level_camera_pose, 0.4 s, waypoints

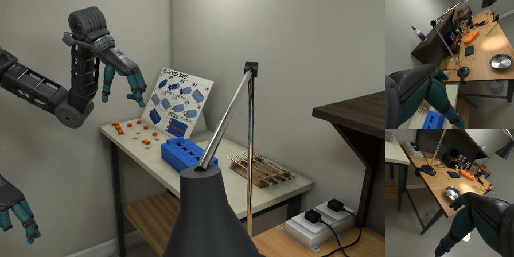R -392 468 646, 2 100 3, 90 -1 -44, 96, tips 16 -12 123, 23 105 125, 6 106 125, -10 40 67. L -184 250 898, 0 100 0, -92 0 39, 80, tips 15 12 123, 17 -105 124, 5 -60 108, -12 -62 113. Base. Camera 595, 0 34 94, 100 0 0
R402617411502600503590499456096t500500500i500500500m500500500r500500500 L454562475500600500408500539080t500500500i500500500m500500500r500500500 B500500500

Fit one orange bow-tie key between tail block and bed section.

Ri500502500 L454562475500600500408500539072i498499500m502517468r502522454
